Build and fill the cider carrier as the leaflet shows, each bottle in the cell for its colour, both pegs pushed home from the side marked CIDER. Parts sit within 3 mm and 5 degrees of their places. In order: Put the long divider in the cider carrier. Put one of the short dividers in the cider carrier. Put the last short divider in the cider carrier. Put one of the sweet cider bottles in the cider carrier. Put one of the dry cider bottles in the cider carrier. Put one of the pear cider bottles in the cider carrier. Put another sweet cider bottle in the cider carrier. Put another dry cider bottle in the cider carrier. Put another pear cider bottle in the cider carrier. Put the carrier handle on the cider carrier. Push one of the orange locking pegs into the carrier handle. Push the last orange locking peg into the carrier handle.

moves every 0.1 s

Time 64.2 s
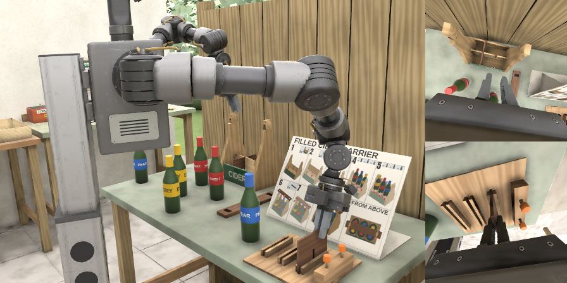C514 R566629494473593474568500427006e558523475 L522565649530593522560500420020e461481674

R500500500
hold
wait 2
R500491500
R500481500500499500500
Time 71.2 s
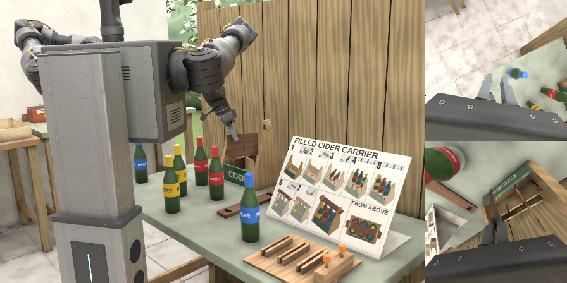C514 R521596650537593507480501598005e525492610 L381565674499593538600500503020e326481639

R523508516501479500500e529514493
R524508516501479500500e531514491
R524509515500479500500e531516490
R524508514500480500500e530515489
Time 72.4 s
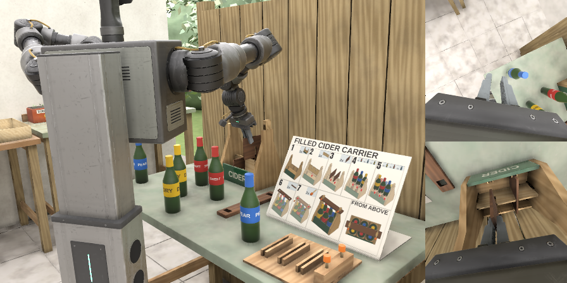C514 R536602659530592523440500580005e545503603 L381565674499593538600500503020e326481639

R499510501499500500500e499511502
R499513501e499516503
R499511501e502517501
R500511500e503512499
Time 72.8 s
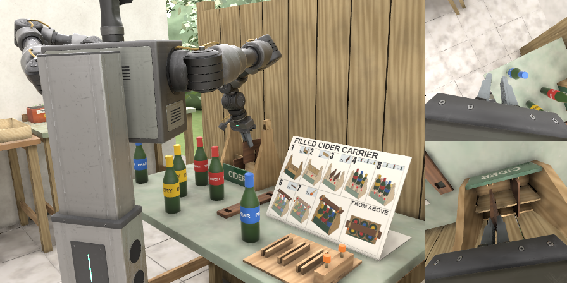C514 R535606659530593522440501580005e544508603 L381565674499593538600500503020e326481639

R500511499
R501511499
R500511500
R500511500
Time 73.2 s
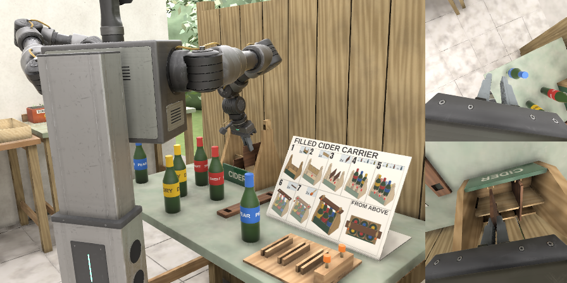C514 R535610659530593522440500580005e545511604 L381565674499593538600500503020e326481639

R499513500
R500516500
R500521500
R500525499
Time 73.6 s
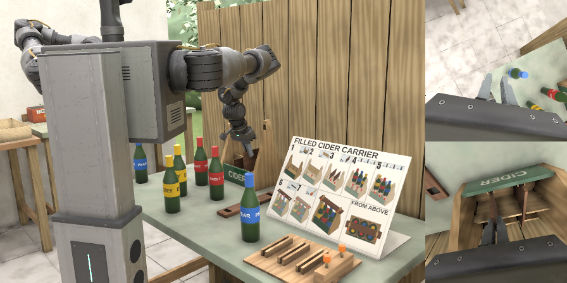C514 R535618659530593522440501580005e544516604 L381565674499593538600500503020e326481639

R500526500
R500525500
R500522500
R500517500
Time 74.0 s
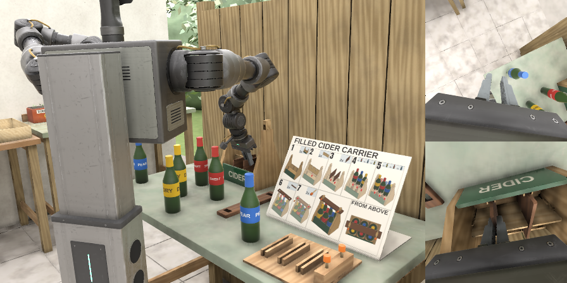C514 R535626659530593522440501580005e542523605 L381565674499593538600500503020e326481639

R500512499
hold
hold
hold
R500502500
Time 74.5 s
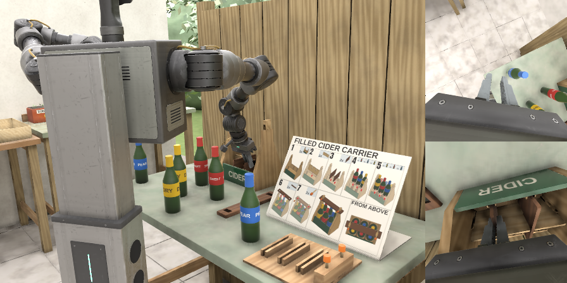C514 R535629659531593522440500580005e542525605 L381565674499593538600500503020e326481639

hold
hold
R500500500
hold
hold
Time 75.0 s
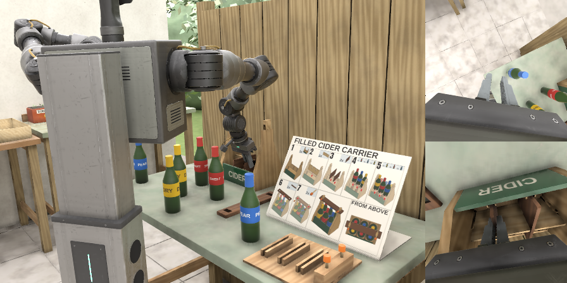C514 R535629659530593522440500580005e542525605 L381565674499593538600500503020e326481639

hold
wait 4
R500500500500500500515
hold
hold
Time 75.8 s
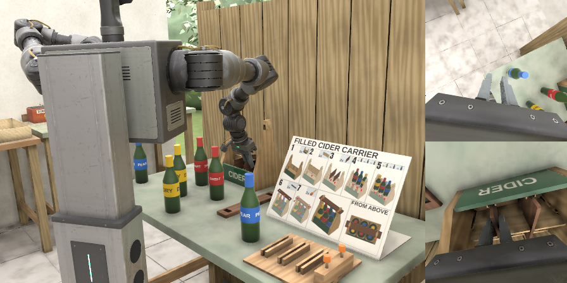C514 R535629659530593522440501580020e542525605 L381565674499593538600500503020e326481639

hold
R500497500
R500489500
R498478500
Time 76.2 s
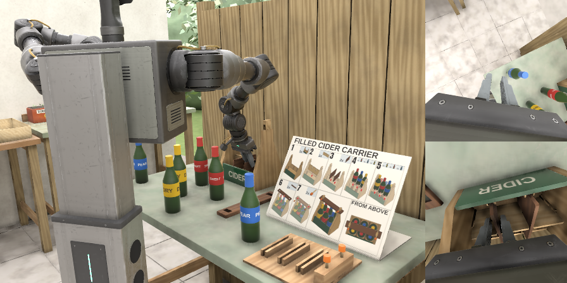C514 R535626659530593522440500580020e542524605 L381565674499593538600500503020e326481639

R494465500500498500500
R489458501500496500503
R477456503501490499500
R466459504501486499516
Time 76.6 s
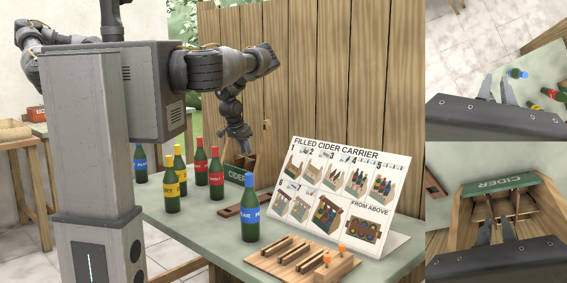C514 R529611660529592525434500575028e543514604 L381565674499593538600500503020e326481639

R458461505501483499500
R456463506501483499514e483471506
R454466506501483499500e479472507
R453469505501484499509
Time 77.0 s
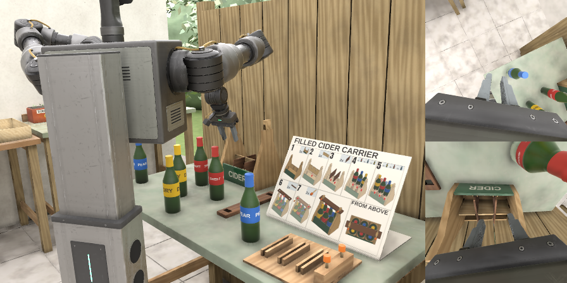C514 R513597663524591533419500558056e538503607 L381565674499593538600500503020e326481639

R451471505501484500500
R449475506501484500500
R448482505501485500500
R448491503501486500500
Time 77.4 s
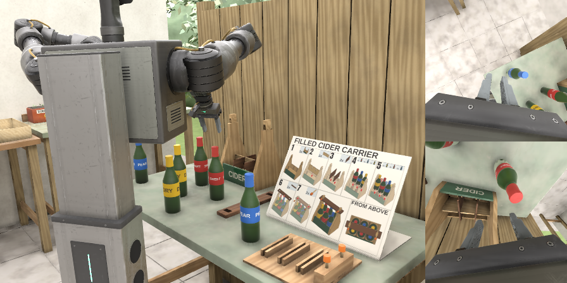C514 R493589665517591538409500540058e528497610 L381565674499593538600500503020e326481639

R455499501501488500500
R467505500500490500500
R483505499
R494503499
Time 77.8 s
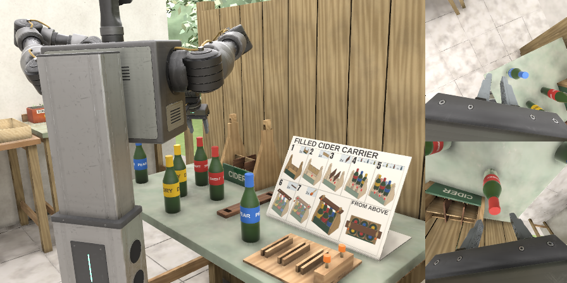C514 R482590666513591540405500530058e521498613 L381565674499593538600500503020e326481639

hold
hold
R500501500
R500507500501500500500e498502501
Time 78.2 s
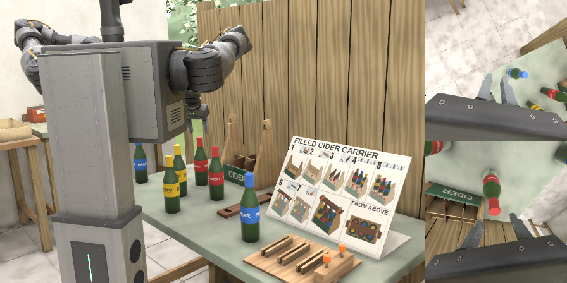C514 R482590665512591540405500530058e521498613 L381565674499593538600500503020e326481639

R501515500
R501521500
R501523500
R500522500
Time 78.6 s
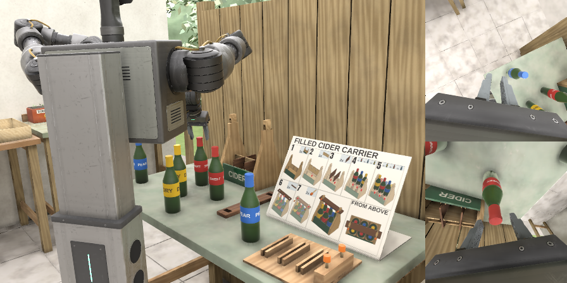C514 R482598666512591541405500530058e520502614 L381565674499593538600500503020e326481639

R500519500
R500512500
hold
hold
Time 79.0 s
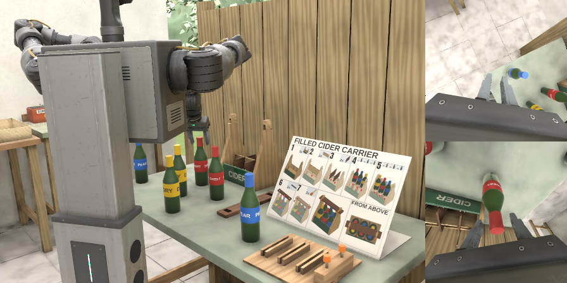C514 R482602666512590541405500530058e519506614 L381565674499593538600500503020e326481639

R500500499500499500460
R500500499500499500460
R500500500500500500460
R500500500500500500460
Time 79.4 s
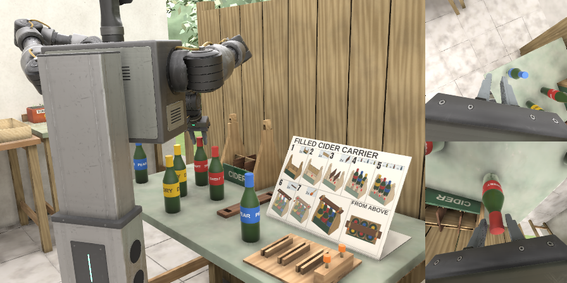C514 R482602666512590541404500530033e520506614 L381565674499593538600500503020e326481639

R500500500500500500460
hold
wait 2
R500490500
R502481500500499500500
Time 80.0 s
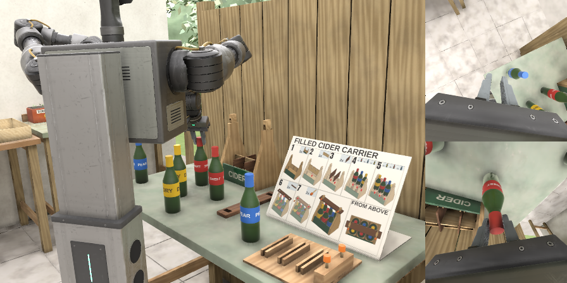C514 R482602665512591541404500529028e520506614 L381565674499593538600500503020e326481639

R509471501501494500500
R518467500501488500500
R525465501501483500500
R528465501500481500500e539473479
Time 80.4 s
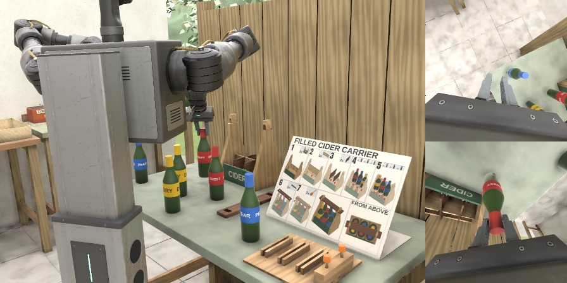C514 R487591666507590542401500516028e529498610 L381565674499593538600500503020e326481639

R528466502500480500500e538475477
R528466502501480499500e536478476
R529467504501480500500e535482475
R532470506501481500500
